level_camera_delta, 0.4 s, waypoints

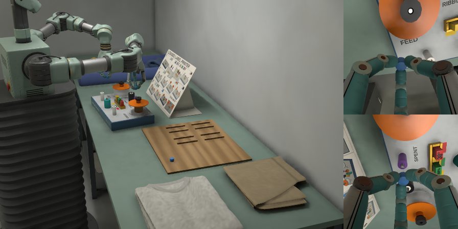R -186 705 2016, 0 100 4, -96 -1 27, 12, tips 0 -10 146, 15 8 146, -12 8 146. L -359 695 2171, 0 100 0, 63 0 -78, 13, tips 0 15 146, 12 -7 146, -13 -7 146. Base. Camera 866, 0 40 92, 100 0 0

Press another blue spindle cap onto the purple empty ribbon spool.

R499513503501500500489t501510495i482491489m516493491 L500500501500500500487t500491496i489506494m510507494 B500500500
